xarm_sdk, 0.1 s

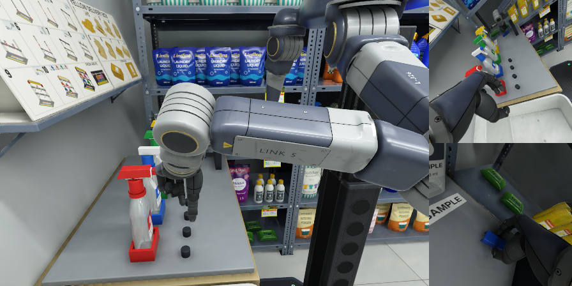R 420 -501 47, 0 0 -100, 13 -99 0, 32, tips 15 23 124, 24 70 125, 6 71 125, -10 41 66, -21 40 59. L 416 294 282, 0 0 -100, -24 97 0, 38, tips 15 -20 124, 23 -73 125, 6 -73 125, -10 -41 66, -21 -39 60. Base. Camera 384 679 563, -5 -93 -36, -100 5 -1
right.set_servo_cartesian([419.7, -501.1, 47.4, -180.0, 0.0, 7.6])
right.set_gripper_position(283)
right.move_thumb(15.3, 23.2, 124.2)
right.move_index(23.7, 69.8, 125.2)
right.move_middle(5.8, 70.5, 124.9)
right.move_ring(-10.0, 40.5, 66.0)
right.move_little(-21.1, 39.5, 59.3)
left.set_servo_cartesian([416.1, 293.5, 282.1, 180.0, -0.3, -165.9])
left.set_gripper_position(336)
left.move_thumb(15.3, -20.0, 124.1)
left.move_index(23.4, -72.8, 125.0)
left.move_middle(6.0, -73.2, 125.4)
left.move_ring(-9.9, -40.6, 66.3)
left.move_little(-21.2, -39.4, 59.8)
base.move(0.0, 0.0, 0.0)

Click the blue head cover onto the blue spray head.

right.set_servo_cartesian([420.0, -501.1, 42.5, -180.0, 0.0, 7.6])
right.set_gripper_position(226)
right.move_thumb(15.3, 25.4, 124.2)
right.move_index(23.7, 65.7, 125.2)
right.move_middle(5.8, 66.4, 124.9)
right.move_ring(-9.5, 40.7, 65.5)
right.move_little(-21.6, 39.5, 59.3)
left.set_servo_cartesian([416.0, 293.5, 282.2, 180.0, -0.3, -165.9])
left.set_gripper_position(335)
left.move_thumb(15.6, -20.6, 124.3)
left.move_middle(6.0, -73.3, 125.4)
left.move_ring(-10.0, -40.6, 66.5)
left.move_little(-20.9, -39.5, 59.8)
